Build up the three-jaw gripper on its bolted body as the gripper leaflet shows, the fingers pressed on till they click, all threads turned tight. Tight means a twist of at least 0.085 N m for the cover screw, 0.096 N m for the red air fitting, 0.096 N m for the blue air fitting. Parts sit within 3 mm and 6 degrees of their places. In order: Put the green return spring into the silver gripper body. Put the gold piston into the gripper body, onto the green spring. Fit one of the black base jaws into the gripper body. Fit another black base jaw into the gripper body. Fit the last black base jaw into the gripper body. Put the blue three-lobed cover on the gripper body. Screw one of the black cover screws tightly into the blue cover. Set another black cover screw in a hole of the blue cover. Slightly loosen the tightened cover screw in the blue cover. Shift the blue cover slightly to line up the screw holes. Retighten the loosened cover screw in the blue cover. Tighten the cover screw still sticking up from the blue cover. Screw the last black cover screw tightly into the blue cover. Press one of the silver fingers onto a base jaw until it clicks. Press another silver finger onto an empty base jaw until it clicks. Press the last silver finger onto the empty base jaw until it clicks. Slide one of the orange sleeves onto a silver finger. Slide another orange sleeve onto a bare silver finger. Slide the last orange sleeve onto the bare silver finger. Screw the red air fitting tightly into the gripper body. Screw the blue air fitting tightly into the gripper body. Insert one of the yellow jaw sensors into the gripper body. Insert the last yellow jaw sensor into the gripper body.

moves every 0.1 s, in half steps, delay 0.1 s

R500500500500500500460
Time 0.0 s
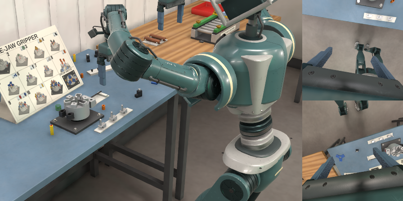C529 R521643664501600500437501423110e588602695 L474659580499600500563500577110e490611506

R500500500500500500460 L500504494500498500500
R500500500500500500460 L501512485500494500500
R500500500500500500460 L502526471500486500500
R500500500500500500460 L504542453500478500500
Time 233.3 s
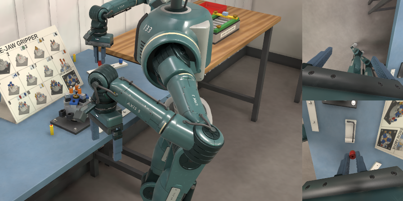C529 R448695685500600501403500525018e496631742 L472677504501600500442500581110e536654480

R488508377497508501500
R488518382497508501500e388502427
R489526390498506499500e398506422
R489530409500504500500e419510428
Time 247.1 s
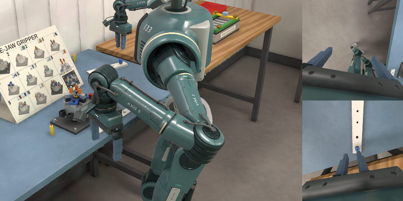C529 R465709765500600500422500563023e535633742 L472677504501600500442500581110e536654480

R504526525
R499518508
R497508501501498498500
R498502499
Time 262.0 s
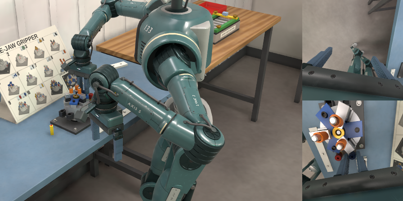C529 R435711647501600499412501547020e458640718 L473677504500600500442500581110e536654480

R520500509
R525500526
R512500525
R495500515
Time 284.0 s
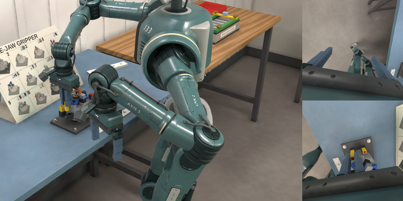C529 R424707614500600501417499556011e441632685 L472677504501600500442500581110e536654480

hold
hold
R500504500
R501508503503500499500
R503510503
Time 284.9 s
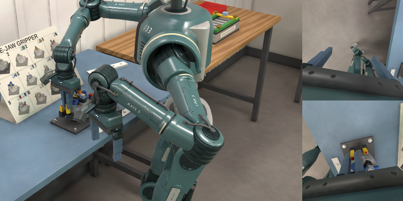C529 R426710615500600502417499556011e441633685 L472677504501600500442500581110e536654480

R503510503
R502510501
R498512499
R500500500500500500500
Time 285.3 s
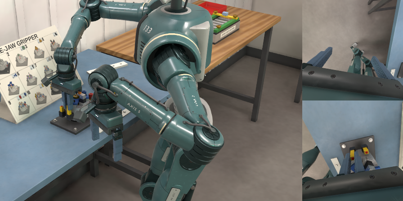C529 R426711616500600502417499556011e441633685 L472677504501600500442500581110e536654480

hold
hold
hold
hold
R498500499
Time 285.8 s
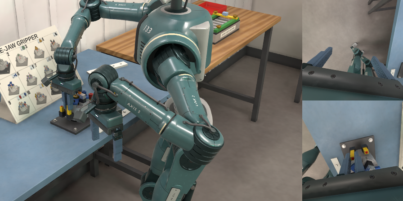C529 R426711616500600502417499556011e441633685 L472677504501600500442500581110e536654480

hold
R500502500501498498500
R500502500499498497500
hold
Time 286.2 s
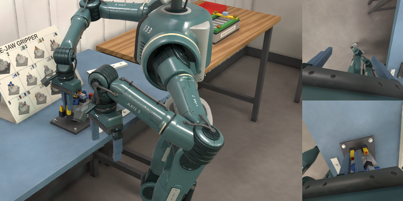C529 R426711616501600502417499555011e441633685 L472677504501600500442500581110e536654480

R501502503
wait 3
R500504500
R500506500
R500512500
R500516500
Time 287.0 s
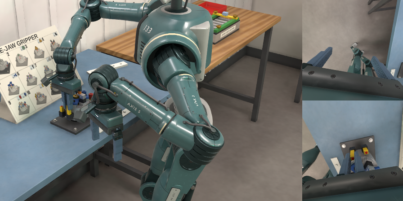C529 R426711616501600501417500555011e441634686 L472677504501600500442500581110e536654480

R500500500
hold
hold
hold
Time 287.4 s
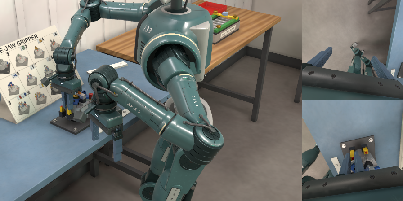C529 R426711616501600502417500555011e441634686 L472677504501600500442500581110e536654480

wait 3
R502502501
R504502501
hold
R499502502
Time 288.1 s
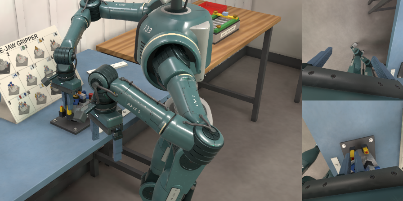C529 R426711616501600502417500555011e441634686 L472677504501600500442500581110e536654480

hold
R497500501
hold
R496500499
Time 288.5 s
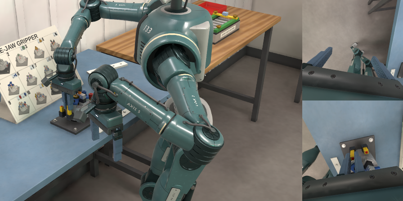C529 R426712616501600501417500555011e441634686 L472677504501600500442500581110e536654480

R497500497
hold
R501500496499500502500
hold
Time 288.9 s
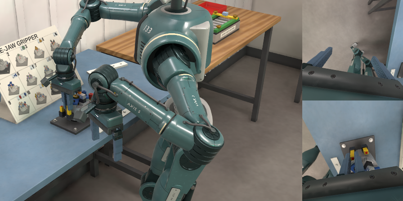C529 R426712616502600502417500556011e441634685 L472677504501600500442500581110e536654480

R503500497
hold
R502500501
hold
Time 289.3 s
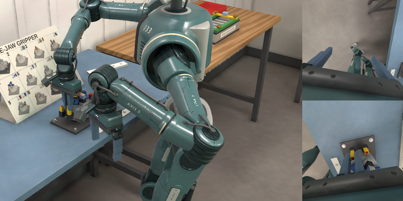C529 R426712616501600502417500556011e441634685 L472677504501600500442500581110e536654480

R501500503
hold
R500500500
R498502499
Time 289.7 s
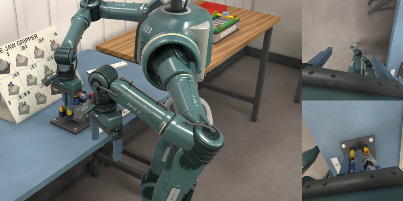C529 R426712616501600501417500555011e441634686 L472677504501600500442500581110e536654480

R498506499
R500510500
R500512500
R500512500
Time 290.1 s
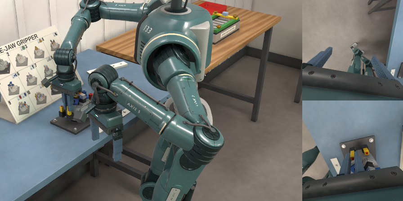C529 R426713616501600501417500556011e441635686 L472677504501600500442500581110e536654480

R500512500
R500512500
R500512500
R500510500
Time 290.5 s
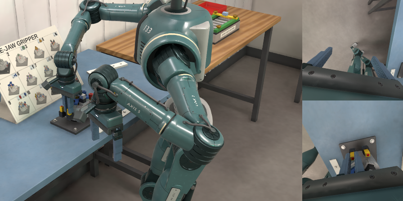C529 R426715616501600501417500556011e441636685 L472677504501600500442500581110e536654480

R500500500
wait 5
R500500500500500500510
R500500500500500500506
hold
hold
hold
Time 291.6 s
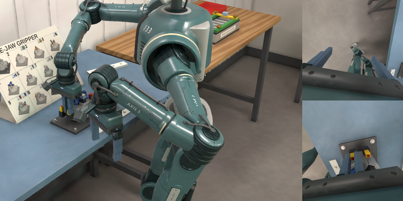C529 R426716616501600501417500555011e441636685 L472677504501600500442500581110e536654480

hold
hold
R500494500
R500484500
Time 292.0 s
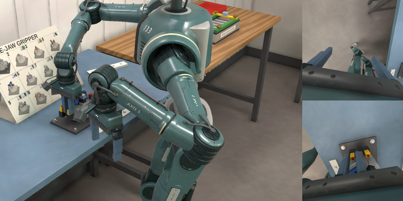C529 R426716616501600501417500555017e441636685 L472677504501600500442500581110e536654480

R500466500
R503444499
R511422498
R522406499
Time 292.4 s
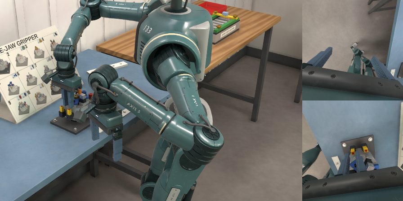C529 R427704616501600501417500555017e442630687 L472677504501600500442500581110e536654480

R528398499
R530398498
R528408497
R524422498
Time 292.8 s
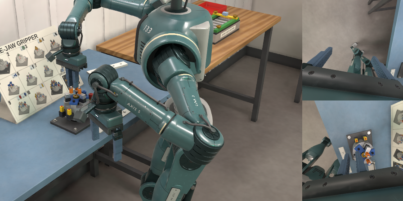C529 R433685615500600501417500556017e443622689 L472677504501600500442500581110e536654480

R518442498
R511464498
R506482500
hold
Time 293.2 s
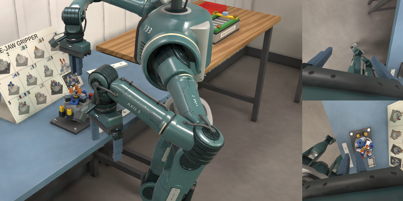C529 R436674615501600502417500556017e444615690 L472677504501600500442500581110e536654480

hold
hold
hold
hold
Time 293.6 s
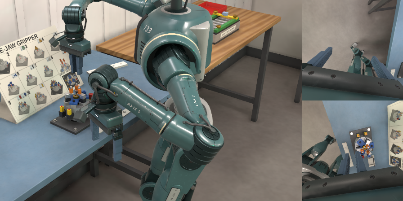C529 R436673615501600502417500556017e445615690 L472677504501600500442500581110e536654480

hold
hold
hold
hold
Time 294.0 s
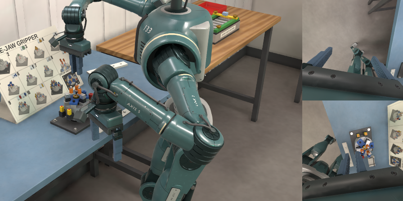C529 R436673615501600502417500556017e445615690 L472677504501600500442500581110e536654480

done
